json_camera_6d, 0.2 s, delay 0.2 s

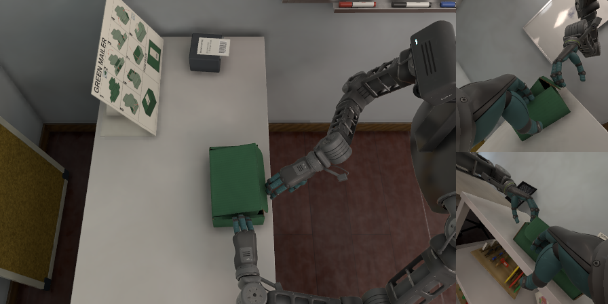R 170 126 1420, -34 55 77, -84 18 -50, 63, tips 15 8 124, 21 86 125, 4 86 125, -12 84 122. L 50 232 1337, -10 -28 95, 6 96 29, 50, tips 15 -15 124, 20 -80 126, 4 -80 125, -13 -80 122. Base. Camera 2147, 0 -44 -90
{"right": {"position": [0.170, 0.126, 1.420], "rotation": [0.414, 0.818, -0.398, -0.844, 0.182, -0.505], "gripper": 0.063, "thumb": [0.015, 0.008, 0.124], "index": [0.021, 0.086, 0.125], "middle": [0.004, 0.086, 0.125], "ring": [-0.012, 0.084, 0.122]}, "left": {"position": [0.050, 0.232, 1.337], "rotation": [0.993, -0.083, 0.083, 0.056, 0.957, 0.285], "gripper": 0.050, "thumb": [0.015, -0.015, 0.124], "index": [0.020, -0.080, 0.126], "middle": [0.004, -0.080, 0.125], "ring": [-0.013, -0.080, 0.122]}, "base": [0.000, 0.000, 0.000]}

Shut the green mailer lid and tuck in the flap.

{"right": {"position": [0.157, 0.111, 1.388], "rotation": [0.417, 0.817, -0.398, -0.843, 0.184, -0.505], "gripper": 0.063, "thumb": [0.015, 0.008, 0.124], "index": [0.021, 0.085, 0.125], "middle": [0.004, 0.086, 0.125], "ring": [-0.013, 0.093, 0.122]}, "left": {"position": [0.053, 0.240, 1.356], "rotation": [0.993, -0.089, 0.071, 0.070, 0.970, 0.235], "gripper": 0.035, "thumb": [0.015, -0.015, 0.124], "index": [0.020, -0.055, 0.120], "middle": [0.005, -0.066, 0.122], "ring": [-0.013, -0.081, 0.122]}, "base": [0.000, 0.000, 0.000]}
